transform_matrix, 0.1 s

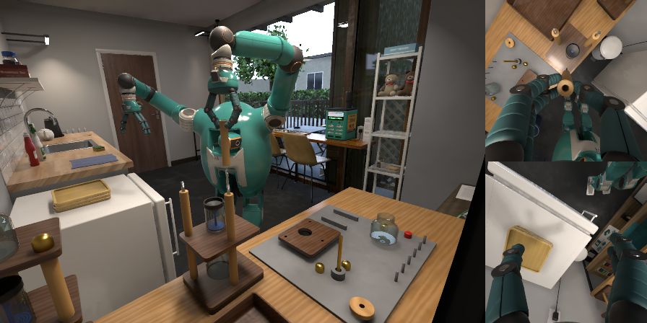R 250 -421 1157, 0 -1 -100, 0 100 -1, 126, tips 0 -75 146, 12 74 147, -12 74 147. L 546 179 1232, 22 4 -97, 8 -100 -2, 13, tips 0 17 145, 12 -14 147, -12 -13 146. Base. Camera 1179 444 1315, -91 -31 -28, -31 95 -5
right matrix: -1.000 0.003 -0.001 0.250 0.003 1.000 -0.006 -0.421 0.001 -0.006 -1.000 1.157; gripper: 0.126; thumb: 0.000 -0.075 0.146; index: 0.012 0.074 0.147; middle: -0.012 0.074 0.147
left matrix: 0.972 0.079 0.221 0.546 0.072 -0.997 0.040 0.179 0.223 -0.023 -0.974 1.232; gripper: 0.013; thumb: 0.000 0.017 0.145; index: 0.012 -0.014 0.147; middle: -0.012 -0.013 0.146
base: 0.000 0.000 0.000

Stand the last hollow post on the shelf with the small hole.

right matrix: -1.000 0.003 -0.001 0.249 0.003 1.000 -0.006 -0.421 0.001 -0.006 -1.000 1.157
left matrix: 0.972 0.079 0.223 0.547 0.072 -0.997 0.040 0.179 0.225 -0.023 -0.974 1.224; gripper: 0.000; thumb: 0.000 0.008 0.142; index: 0.012 -0.007 0.144; middle: -0.012 -0.008 0.145
